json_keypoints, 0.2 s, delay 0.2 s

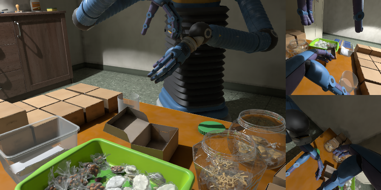R 758 -417 338, -2 -4 -100, 75 66 -4, 116, tips 15 -27 139, 23 111 142, 6 111 142, -11 112 137. L 705 -427 197, -25 -74 -62, -95 30 3, 116, tips 15 27 139, 23 -111 142, 6 -111 142, -10 -112 137. Camera 1599 -625 434, -93 16 -34, 18 98 -3
{"right": {"points": [759.9, -412.7, 458.2, 706.5, -461.8, 340.8, 808.9, -372.1, 335.7], "thumb": [15.1, -27.1, 138.7], "index": [23.0, 110.7, 142.2], "middle": [6.0, 111.0, 142.1], "ring": [-10.5, 111.5, 137.5]}, "left": {"points": [735.1, -337.9, 272.3, 639.9, -406.3, 199.5, 769.8, -447.1, 195.4], "thumb": [15.2, 26.8, 138.8], "index": [23.0, -110.8, 142.2], "middle": [6.0, -110.9, 142.1], "ring": [-10.5, -111.6, 137.4]}}

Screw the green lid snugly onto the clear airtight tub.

{"right": {"points": [806.8, -346.4, 426.6, 768.9, -410.1, 310.2, 840.3, -294.3, 303.3], "index": [23.1, 110.7, 142.2]}, "left": {"points": [731.3, -378.5, 206.6, 627.1, -455.3, 158.7, 753.1, -507.0, 161.4]}}
